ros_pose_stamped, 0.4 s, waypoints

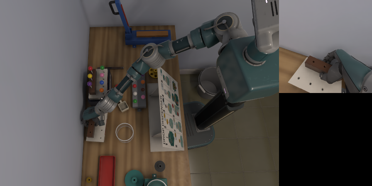R 725 -9 60, 11 31 -94, 96 -26 2, 31, tips 15 22 124, 24 68 126, 7 68 125, -10 43 56, -22 42 51. Camera 514 282 1268, -7 -33 -94, -98 19 1
pose: {position: {x: 0.7245, y: -0.0088, z: 0.0602}, orientation: {x: -0.783, y: -0.600, z: -0.139, w: 0.092}}
gripper: {position: 0.0309}
thumb: {thumb_x: 0.0151, thumb_y: 0.0220, thumb_z: 0.1242}
index: {index_x: 0.0240, index_y: 0.0678, index_z: 0.1258}
middle: {middle_x: 0.0067, middle_y: 0.0680, middle_z: 0.1254}
ring: {ring_x: -0.0100, ring_y: 0.0434, ring_z: 0.0558}
little: {little_x: -0.0218, little_y: 0.0418, little_z: 0.0511}

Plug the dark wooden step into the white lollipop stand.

pose: {position: {x: 0.7230, y: -0.0101, z: 0.0885}, orientation: {x: -0.783, y: -0.600, z: -0.138, w: 0.092}}
gripper: {position: 0.0440}
thumb: {thumb_x: 0.0151, thumb_y: 0.0179, thumb_z: 0.1243}
index: {index_x: 0.0240, index_y: 0.0767, index_z: 0.1253}
middle: {middle_x: 0.0062, middle_y: 0.0768, middle_z: 0.1249}
ring: {ring_x: -0.0100, ring_y: 0.0416, ring_z: 0.0607}
little: {little_x: -0.0212, little_y: 0.0395, little_z: 0.0559}
